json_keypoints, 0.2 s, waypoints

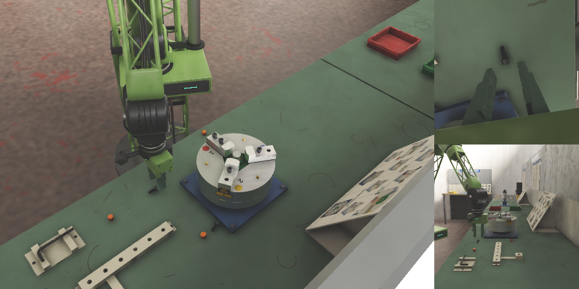R 738 -34 26, 0 0 -100, -91 -40 0, 34. Base. Camera 1393 -28 838, -68 16 -72, 20 98 2
{"arm": {"points": [737.7, -33.9, 145.9, 762.6, -23.2, 26.0, 713.5, -44.9, 25.8]}, "base": [0.0, 0.0, 0.000]}

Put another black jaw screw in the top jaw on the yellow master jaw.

{"arm": {"points": [738.5, -34.9, 137.8, 759.1, -25.7, 17.8, 718.2, -43.7, 17.7]}, "base": [0.1, -0.2, 0.000]}
